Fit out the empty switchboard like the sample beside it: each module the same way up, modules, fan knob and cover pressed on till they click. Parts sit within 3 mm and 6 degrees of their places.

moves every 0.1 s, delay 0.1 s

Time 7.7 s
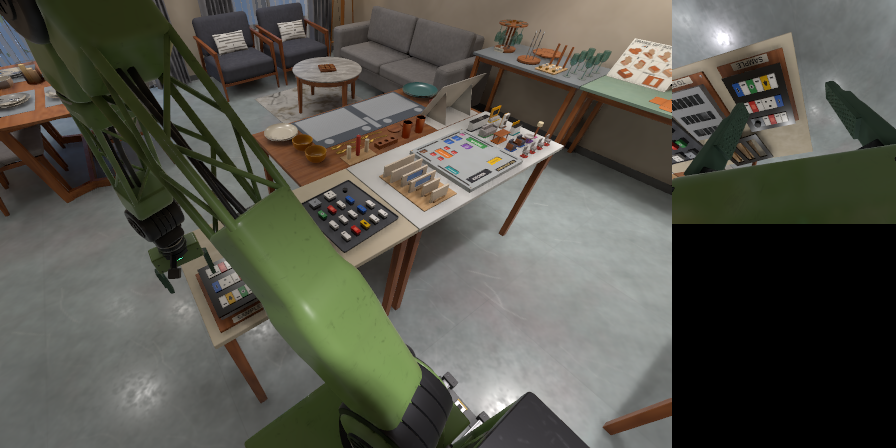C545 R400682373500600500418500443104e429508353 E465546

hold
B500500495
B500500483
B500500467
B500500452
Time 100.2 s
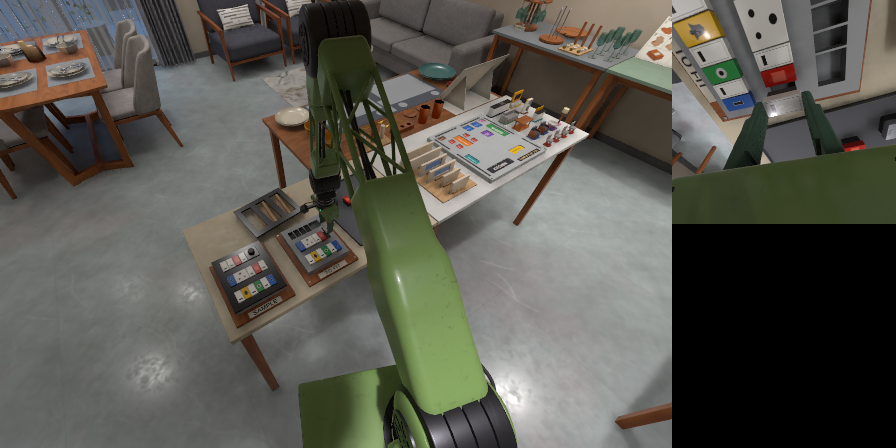C548 R491728444500600500445500583043e499553416 E489549

hold
R500509501
R500516501501500500500
R500517501
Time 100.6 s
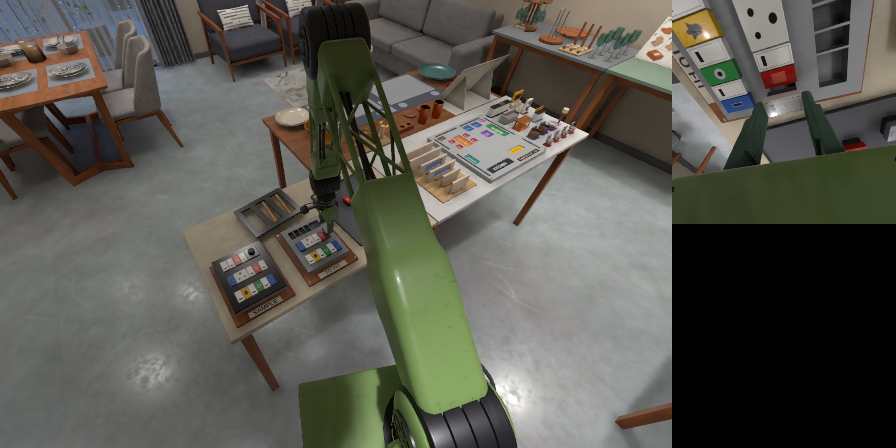C548 R491732444500600500445500583043e499556418 E489549

R500512500
R501511500
R500513500
R500514501
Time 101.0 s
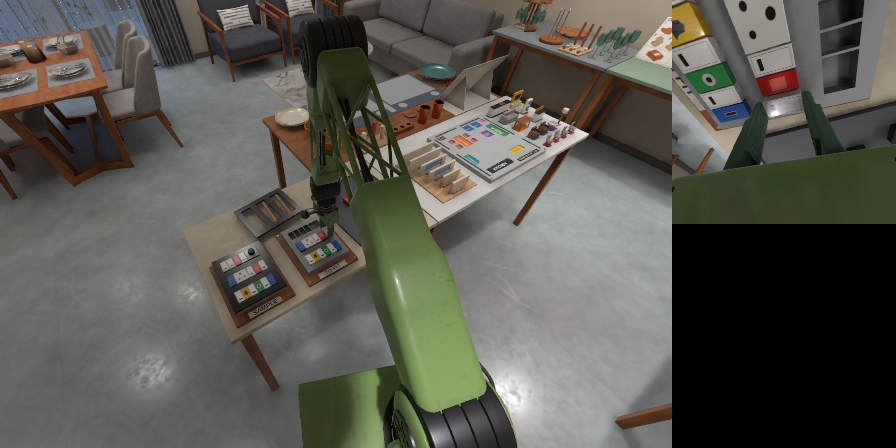C548 R491736444500600501445500583043e499559420 E489549

R500514501
R500515501500500500504
hold
R500505501
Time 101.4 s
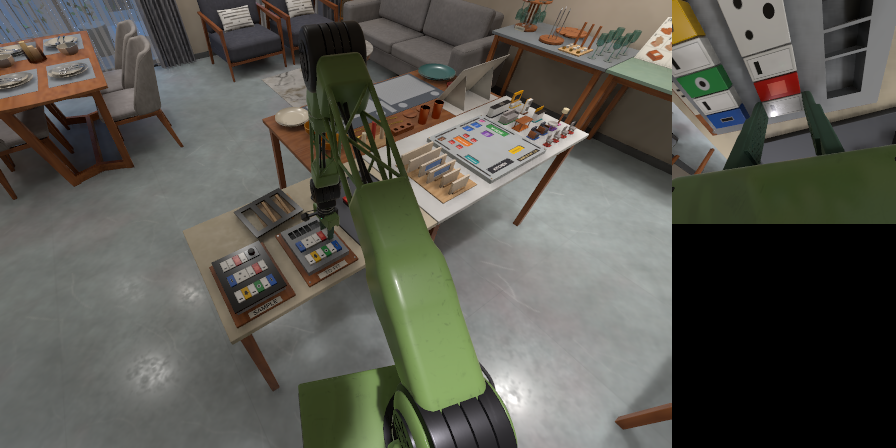C548 R491739445500600500444500583044e498562421 E489549

R500500501
R500498501
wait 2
R500500500
hold
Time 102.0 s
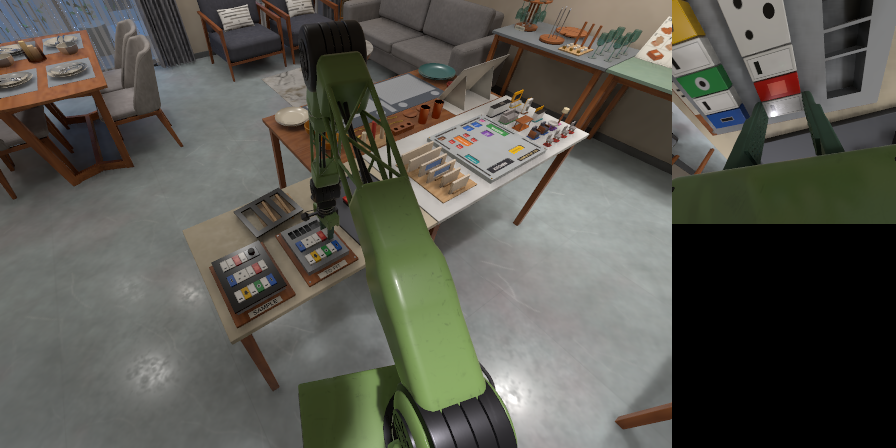C548 R491738444500600500444500583044e498562421 E489549

hold
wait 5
R500500500500500500510
R500500500500500500509
hold
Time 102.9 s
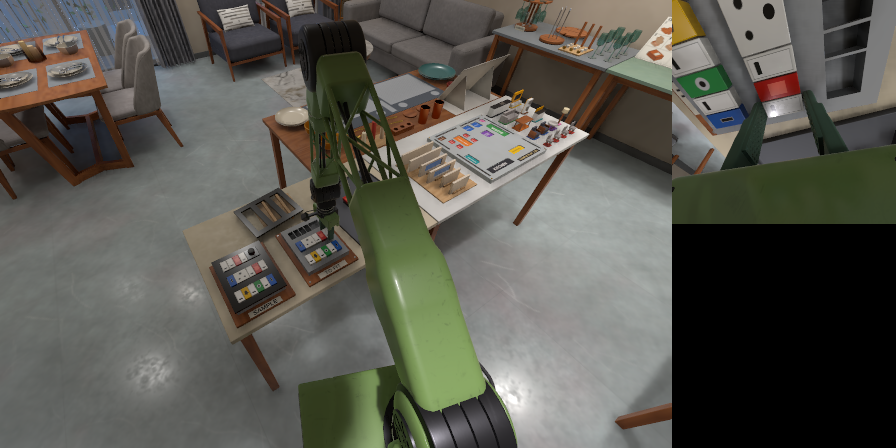C548 R491738444500600500444500583053e498562421 E489549

hold
R501497500500500500507
R504484502
R511473506
R528476514
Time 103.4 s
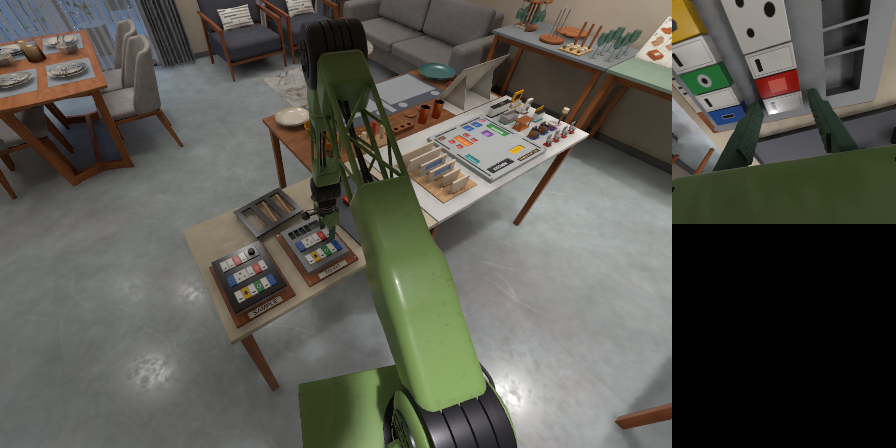C548 R493734445500600500444500583060e501556419 E489549

R544487523500499500500
R554495528500498500500
R558498529500498500500
R559500530500498500500
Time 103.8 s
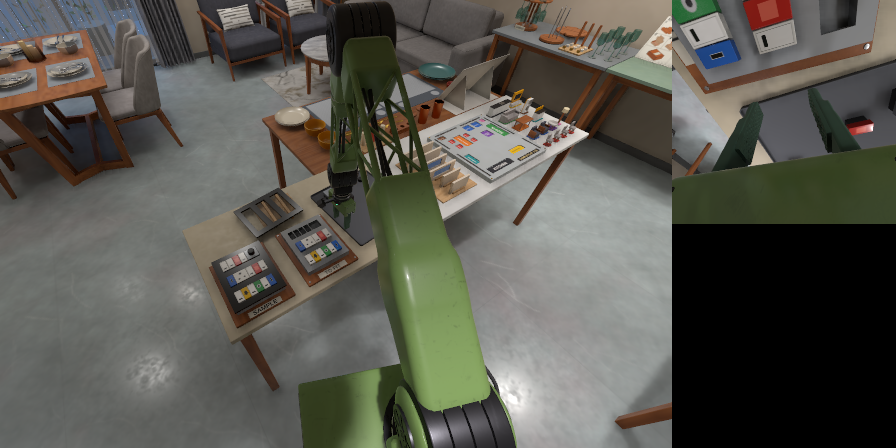C548 R509729453500600500443500582060e515554421 E489549

R559501531
R559500530500499500500
R558500529500498500500
R554501527
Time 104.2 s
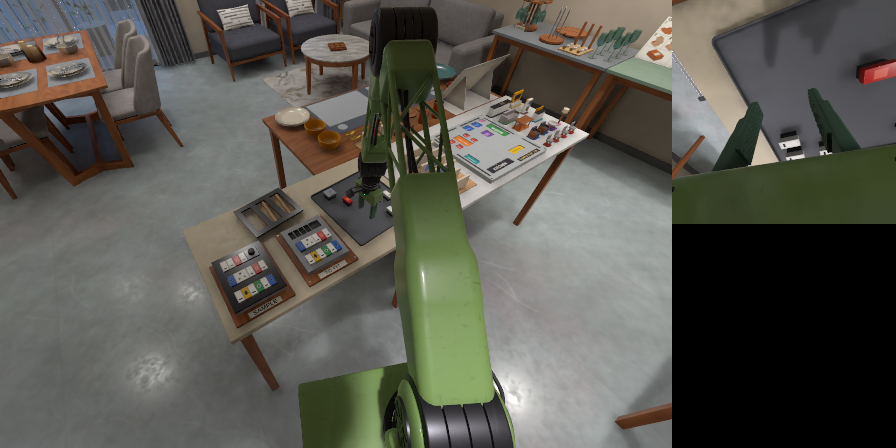C548 R538728468500600500441500581060e542558426 E489549

R549503524501498499500
R540506520
R530510516500499500500
R517513509500499500500
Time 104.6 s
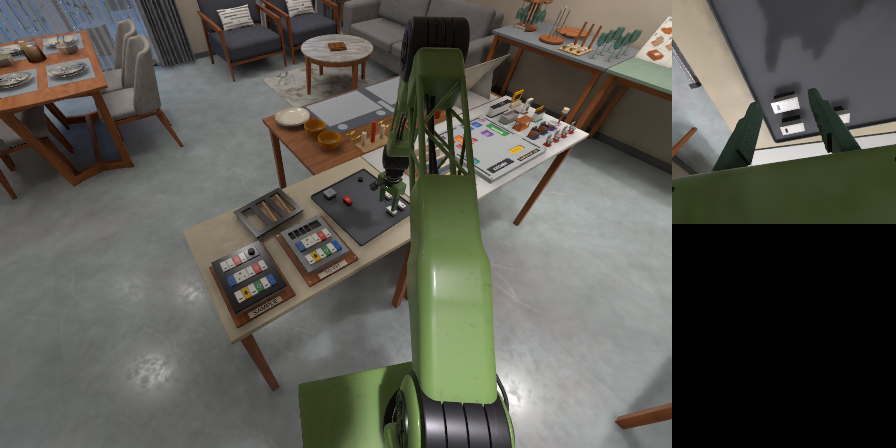C548 R556730477500600500439500579060e553562427 E489549

R506514504
R501507501
R500502500
hold
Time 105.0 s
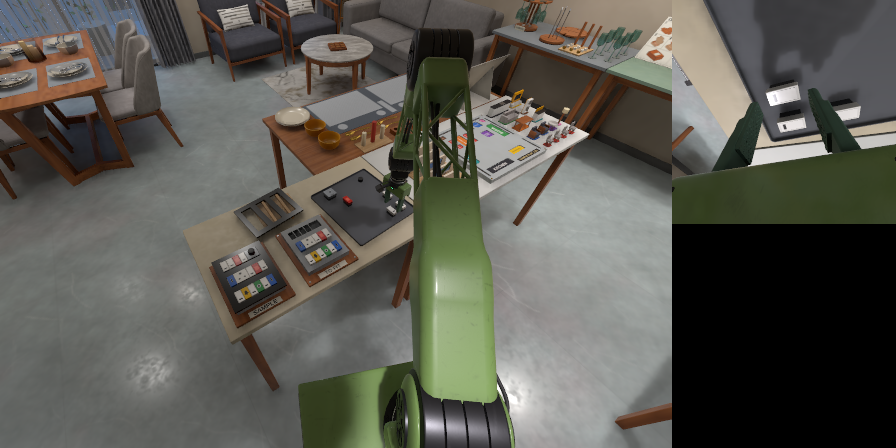C548 R561735480500600500438500579060e557567429 E489549

hold
R500508500
R500515500
R500518500
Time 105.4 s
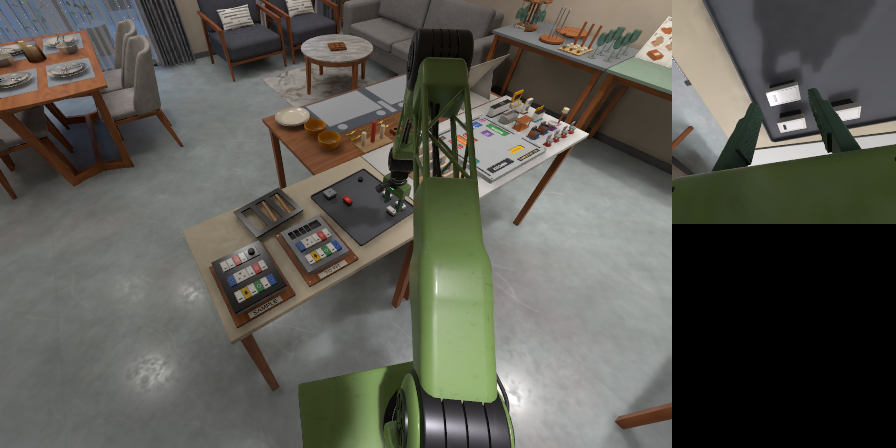C548 R560737480500600500438500579060e556570431 E489549

R500514500500500500478
R500507500
R500503500
hold
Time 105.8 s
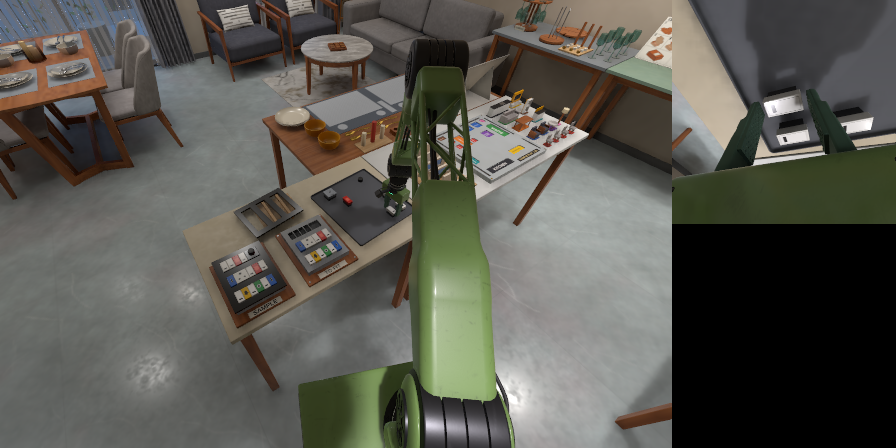C548 R560742480500600500438500579050e557573431 E489549

hold
hold
R500500500500500500493
hold
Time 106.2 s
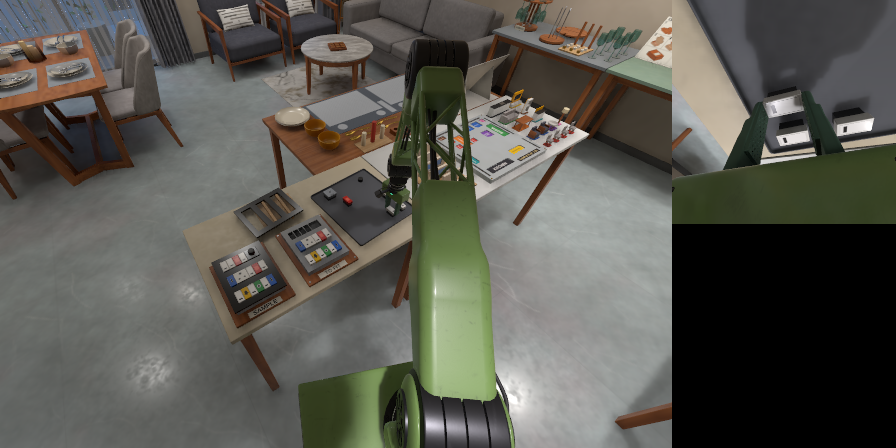C548 R560742480500600500438500579044e557573432 E489549

hold
hold
hold
R499485499
R496471498
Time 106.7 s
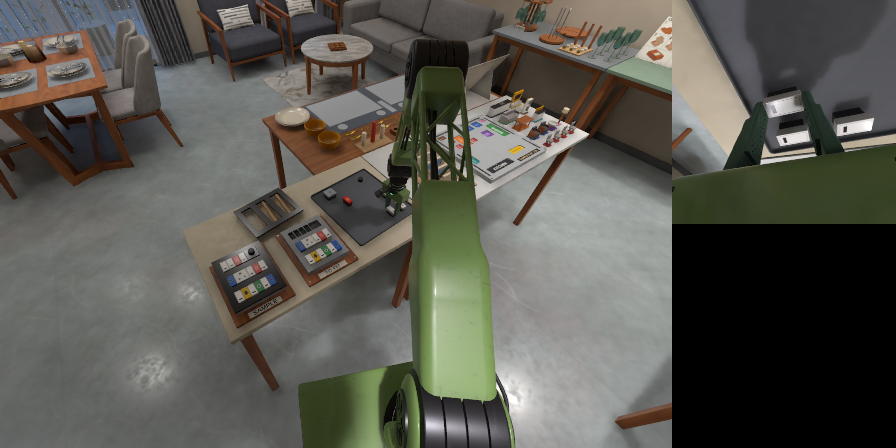C548 R560740479500600500438500579043e556571430 E489549

R484463494
R470467490
R455478485500501500500
R446490481
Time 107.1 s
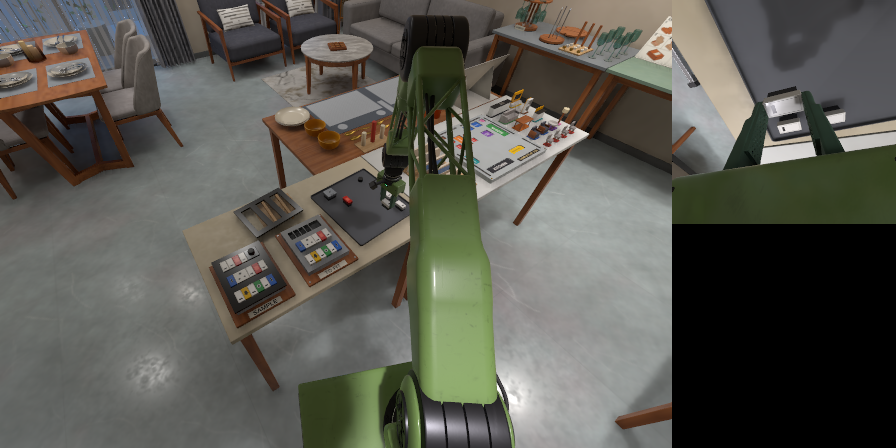C548 R548726476500600501439499579043e547558426 E489549

R441498480499501500500
R441500479499501500500
R441499479500501500500
R441500479500501500500
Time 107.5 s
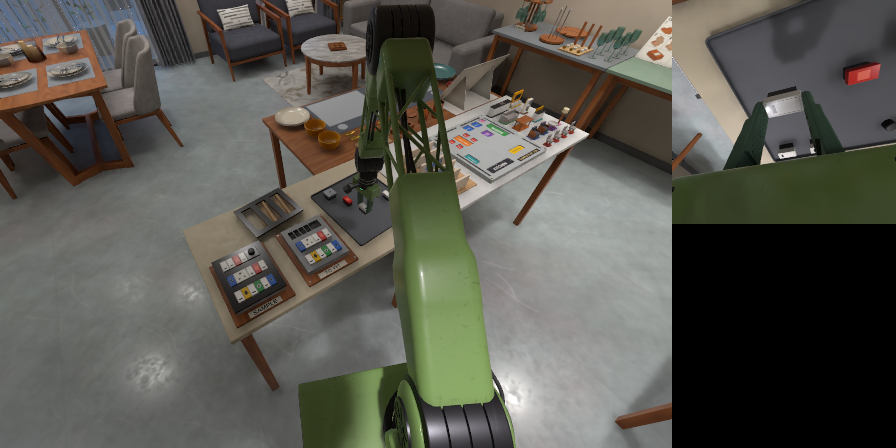C548 R523726466501600501440500580043e527555423 E489549

R441500479
R442500480500502501500
R442500480
R442501479500501500500
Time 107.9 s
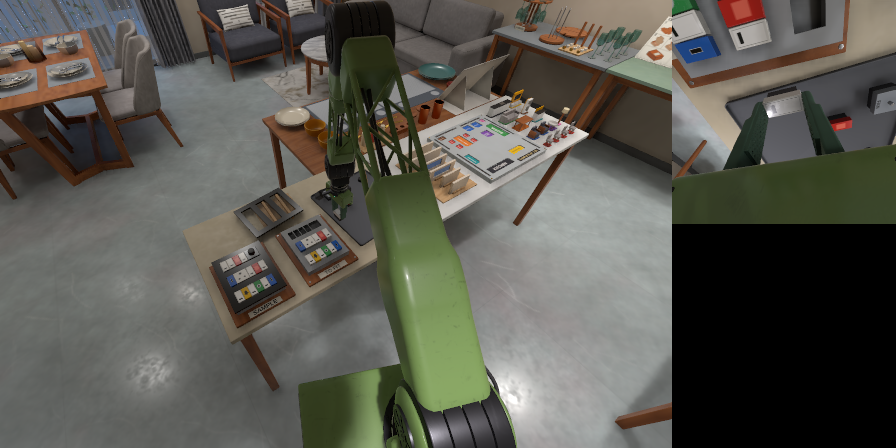C548 R500726458500600501442500581043e512554420 E489549

R441500479500501500500
R442500479
R446500481500501500500
R450501483
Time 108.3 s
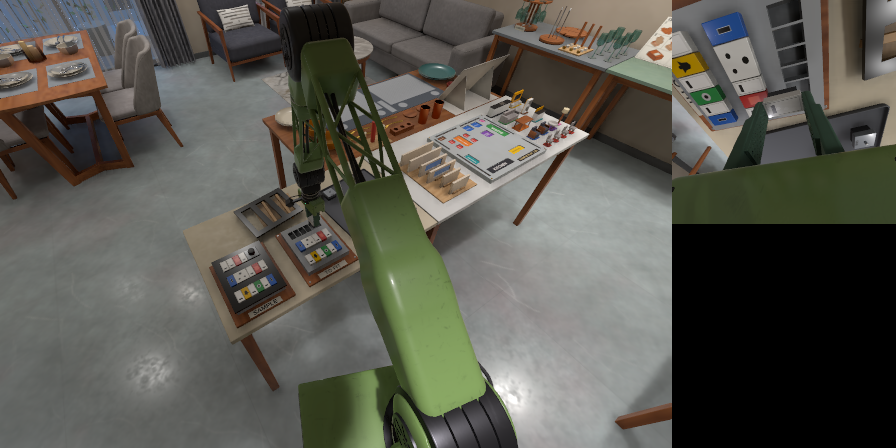C548 R475726449501600501443500582043e491553414 E489549

R458502486499501501500
R467503488499501501500
R480505493
R489507496
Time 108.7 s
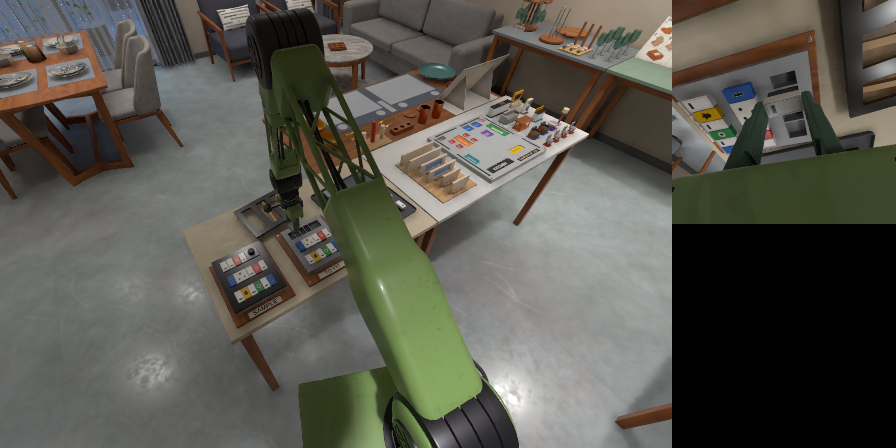C548 R458727443500600500444500583043e475555408 E489549

R496505499
R499502500
hold
hold
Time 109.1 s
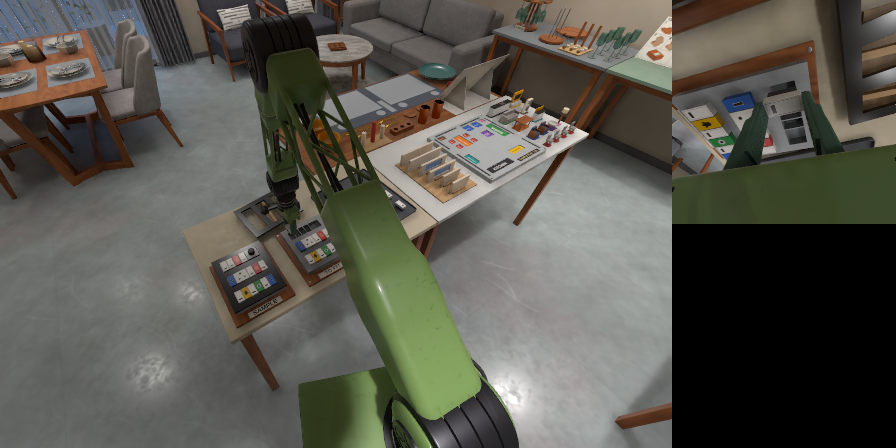C548 R457729443500600500444500583043e474556408 E489549

R500508500
R500515500501501500500
R500517500
R500513499500500500500
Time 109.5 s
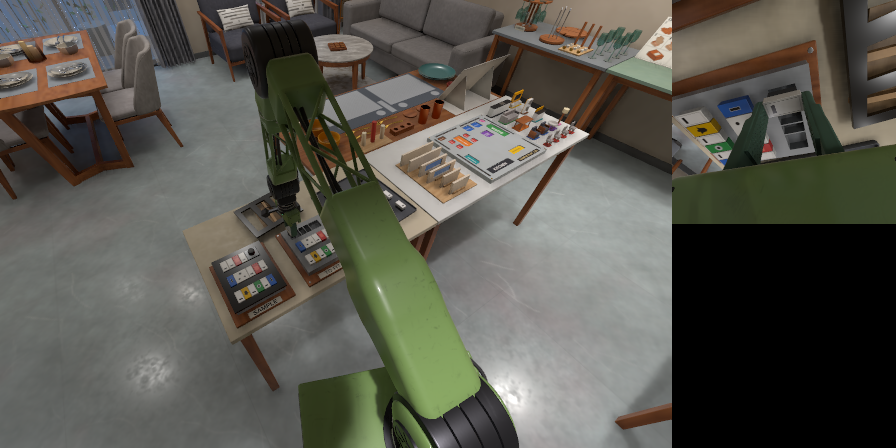C548 R457733443500600501445500583043e473559409 E489549

R501511500
R500512500
R500514500
R500515500
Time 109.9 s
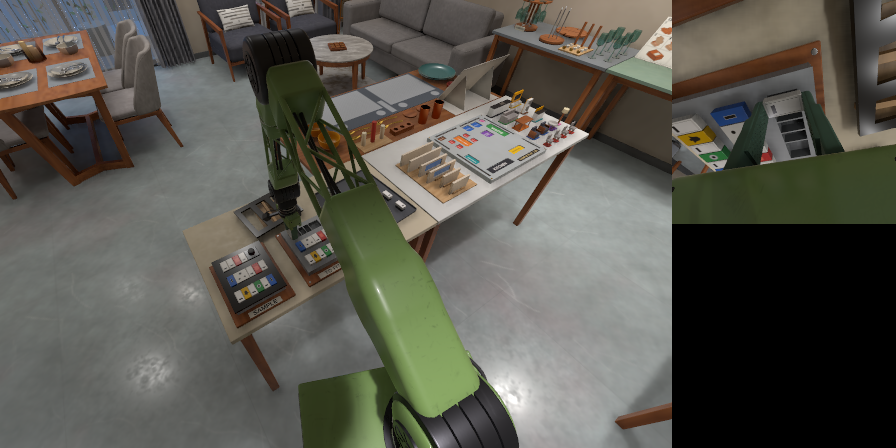C548 R457737443500600500445500583043e472564412 E489549

R500516500500500500504
hold
R500507500
R500501500
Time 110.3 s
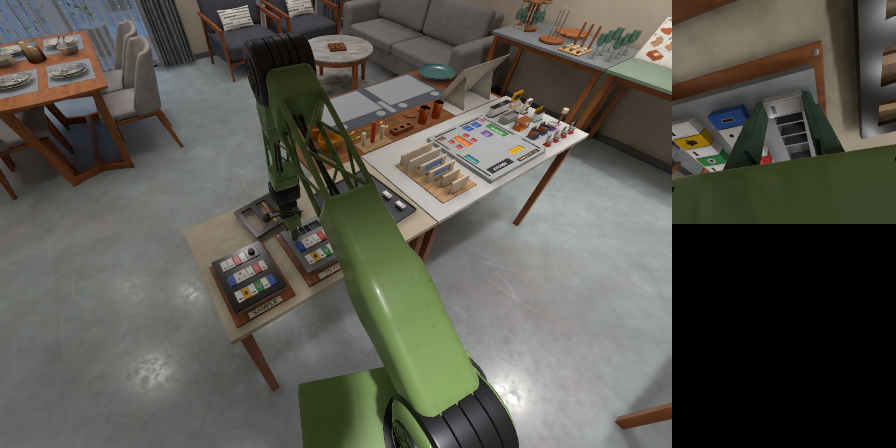C548 R457739443500600501445499583043e472565412 E489549

R500500500
hold
hold
R500499500500500500510
R500499500500500500509
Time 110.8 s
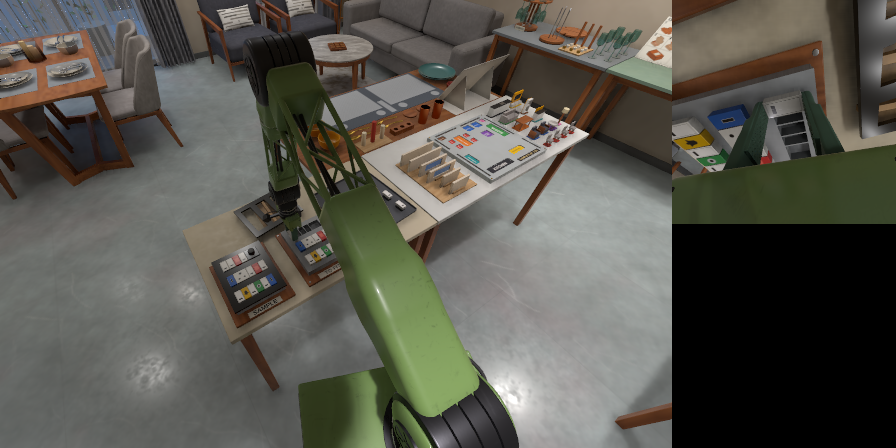C548 R457738443500600501445499583044e472565412 E489549

hold
hold
R502493501500500500507
R505480503
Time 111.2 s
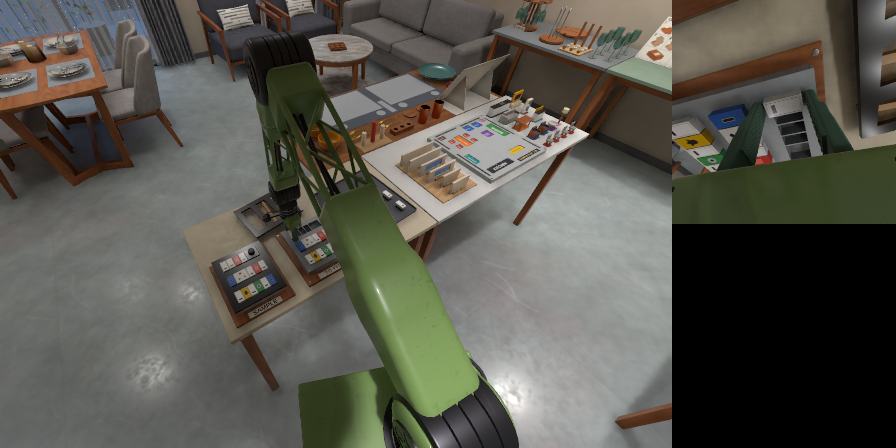C548 R457738443500600500445500583053e473563411 E489549

R516475510
R533481519500499500500
R547490528
R553496532500499500500
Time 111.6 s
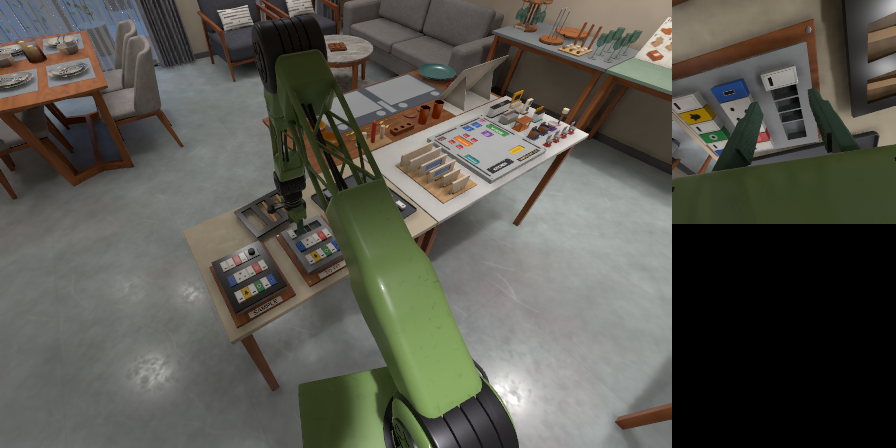C548 R467729449500600501444499583060e485557414 E489549

R555499533
R556500533500499499500
R556500533
R556500534500498500500
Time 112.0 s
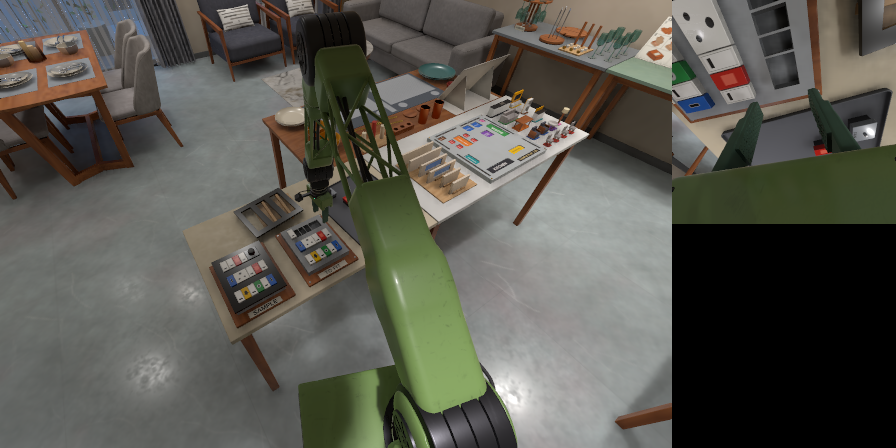C548 R491728463500600500443500582060e505559421 E489549

R556500534
R556500533500499500500
R555499533
R556500534500499500500
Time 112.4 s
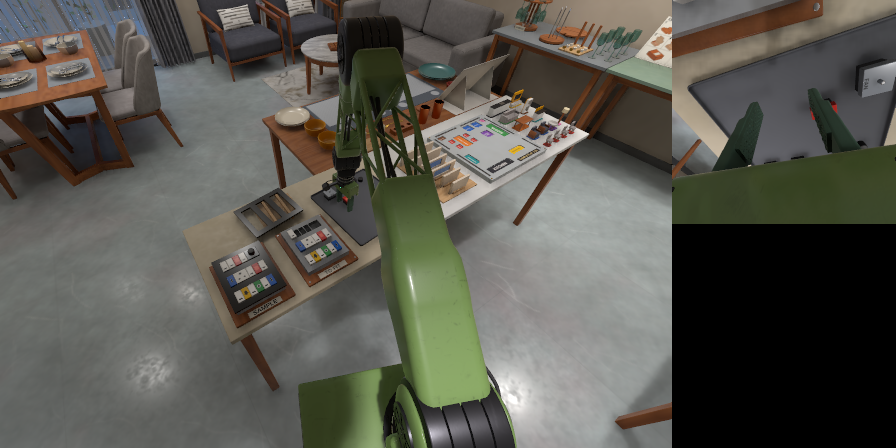C548 R515728478500600500441500581060e525563427 E489549

R556500534
R556500534501499499500
R553500532501498499500
R549502529
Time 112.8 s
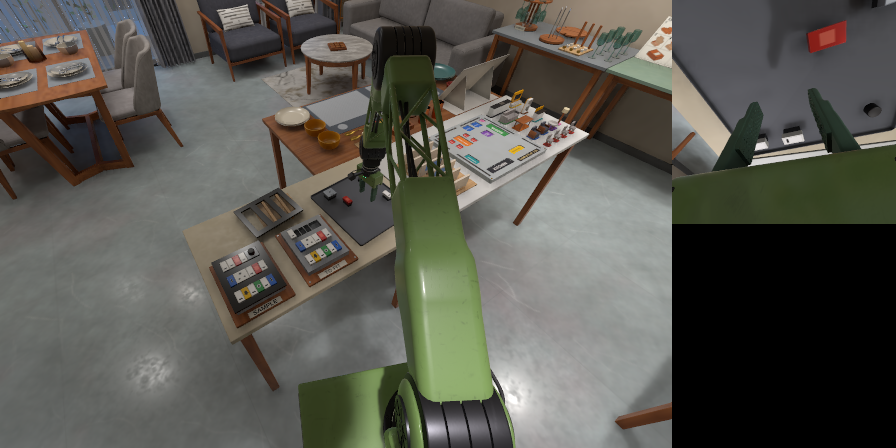C548 R537728491500600500440500580060e539567429 E489549

R543505525500499500500
R535508521
R523511514
R511514507
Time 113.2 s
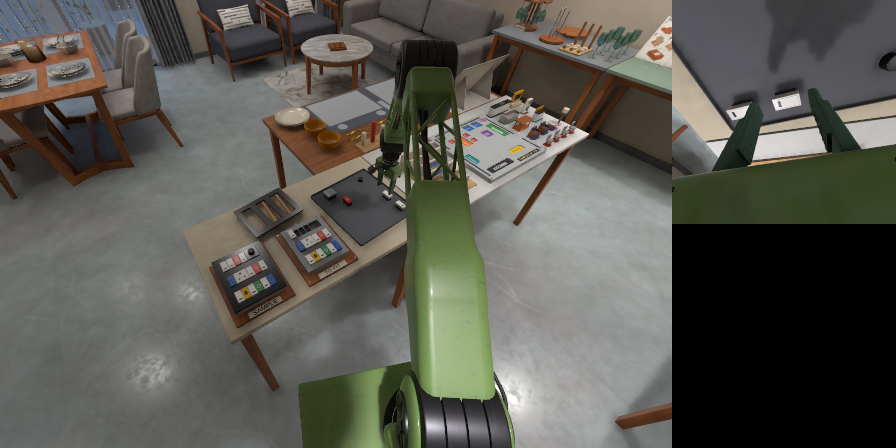C548 R557731503500600500439500579060e553577433 E489549

R504511502
hold
hold
R499500500
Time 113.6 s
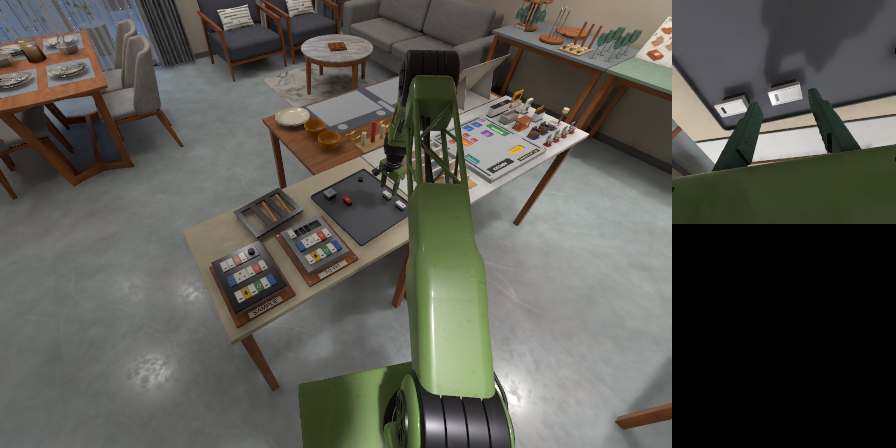C548 R559735504500600500439500579060e554579434 E489549

hold
hold
R500507501500499500500
R500515502
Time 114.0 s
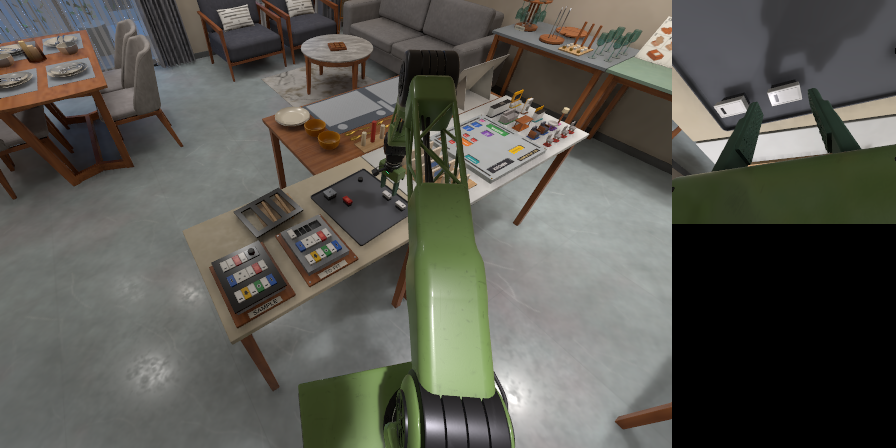C548 R559735504500600500439500579060e554579434 E489549

R500518502
R500514501501500500478
R500508499
R500503500500500500500
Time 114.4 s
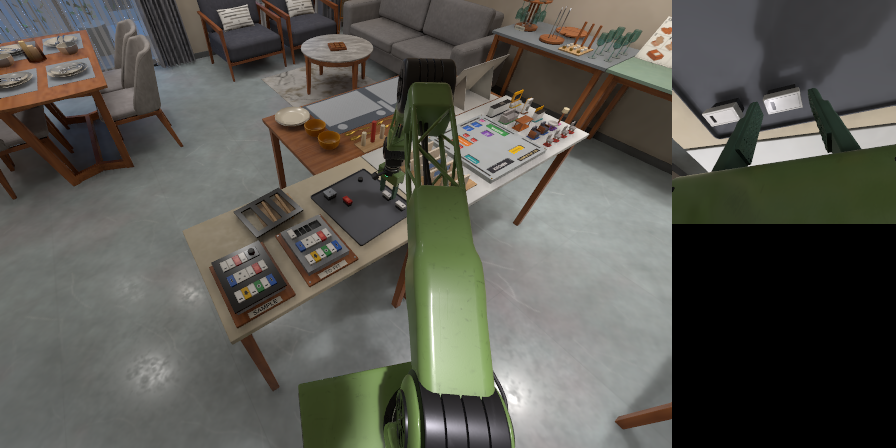C548 R559741505500600501438499578057e554585436 E489549

R500500500
hold
hold
R500499500500500500493
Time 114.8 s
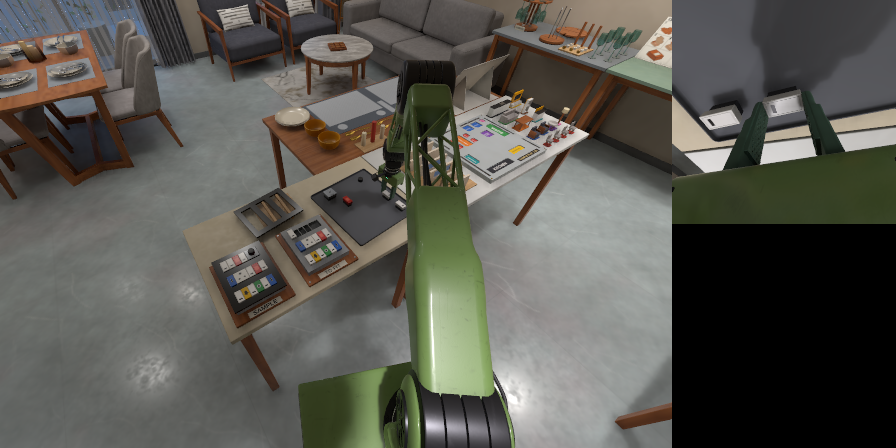C548 R559742505500600500438500578044e554586436 E489549

hold
R500500500
hold
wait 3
R500485499
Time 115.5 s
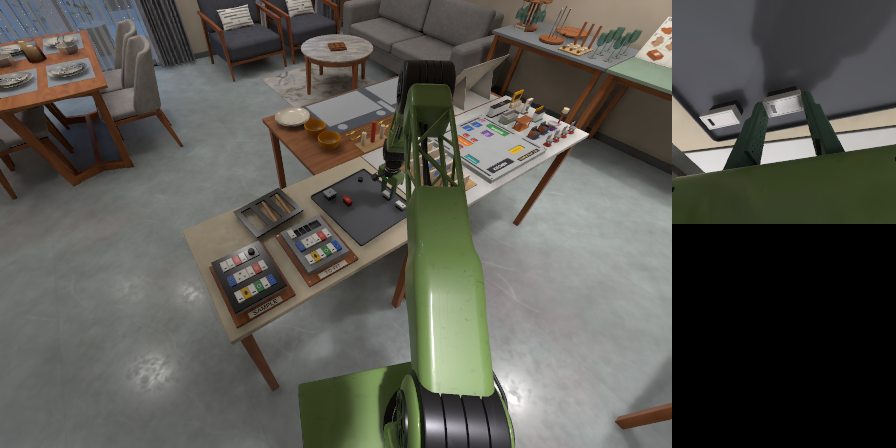C548 R559742505500600500438500578043e554585436 E489549

R497470498
R485463491
R471467483
R458478475499501500500
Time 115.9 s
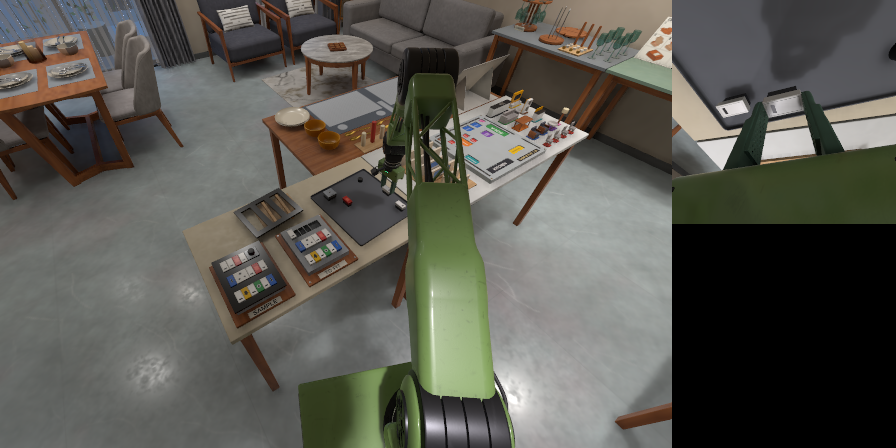C548 R556731503500600501438499578043e552576433 E489549

R450489469499502500500
R446498468
R445500467500501500500
R445500467500501500500
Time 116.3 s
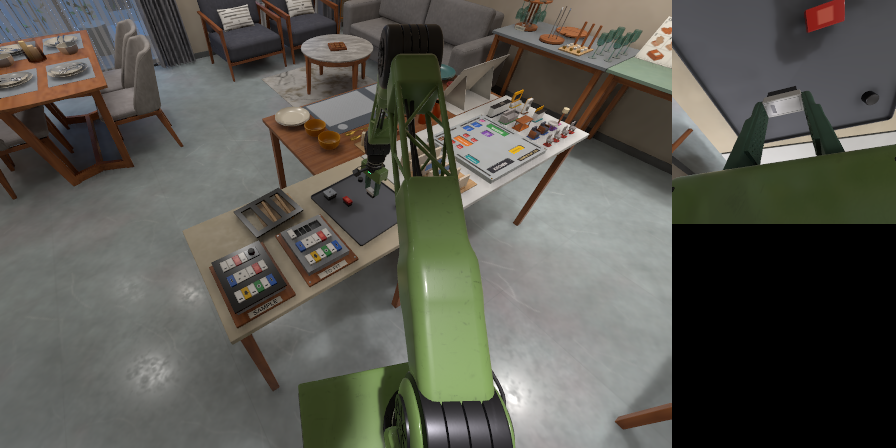C548 R532725489500600500439500580043e533563427 E489549

R445501467
R445501467499501500500
R445499467500502501500
R445500467
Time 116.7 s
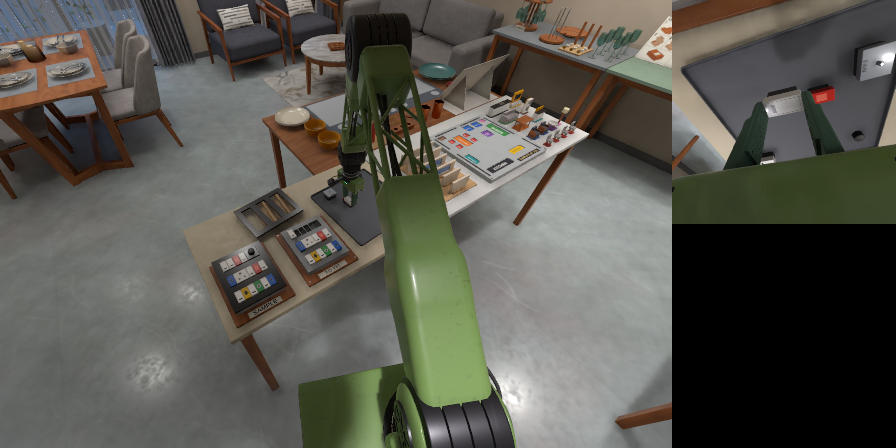C548 R508726474501600501441500581043e515558423 E489549

R445501467499501500500
R445500467499501500500
R446500467500501500500
R450500469500501500500
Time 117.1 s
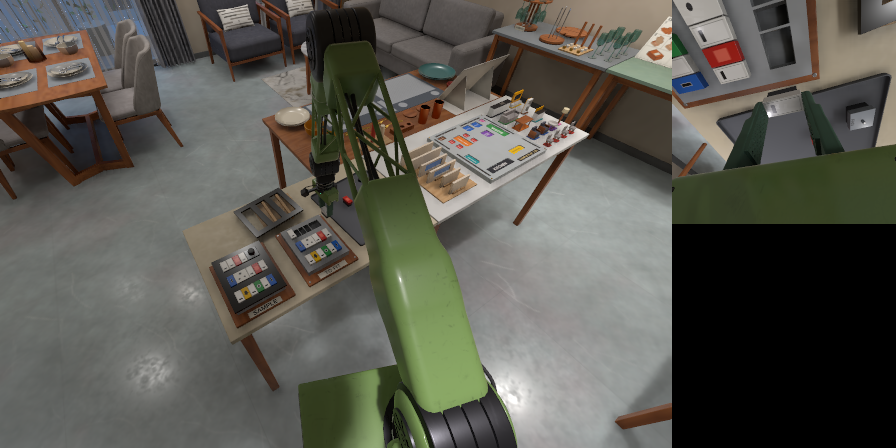C548 R485726460500600500442500582043e495555416 E489549

R454501472500501500500
R461501477
R469502482500501501500
R481506488
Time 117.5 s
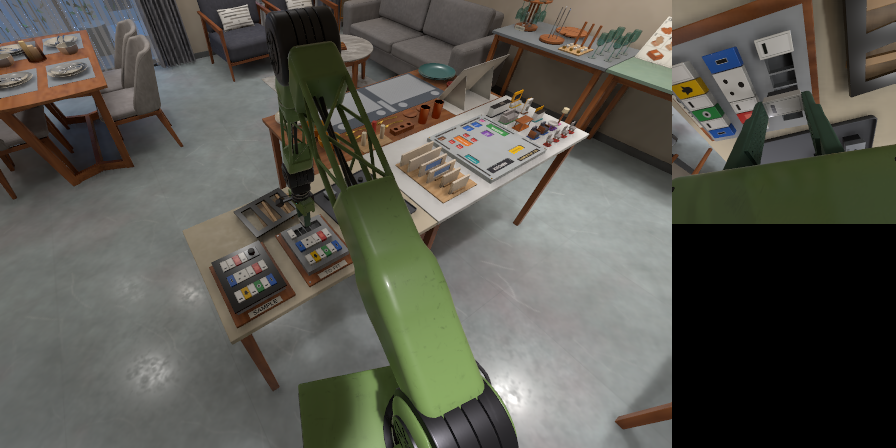C548 R466726448501600501444499583043e481554410 E489549

R490508494
R496505498
hold
R500500500
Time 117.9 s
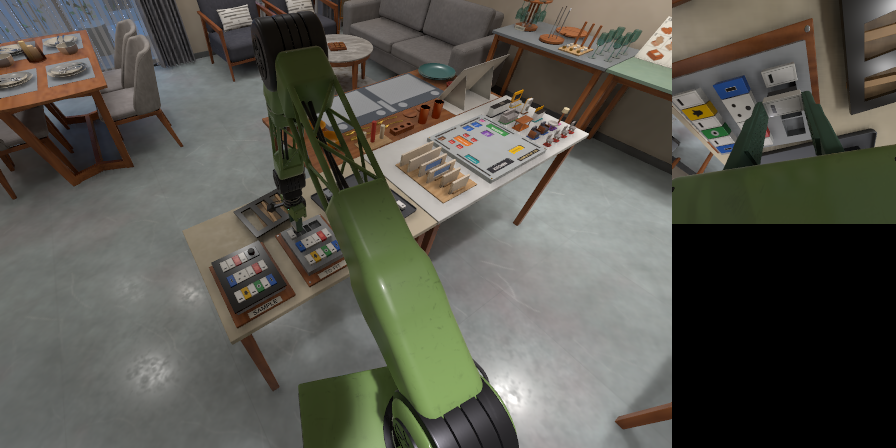C548 R462728446500600501444499583043e478556410 E489549

hold
R500502500
R500508500
R500515501499501500500
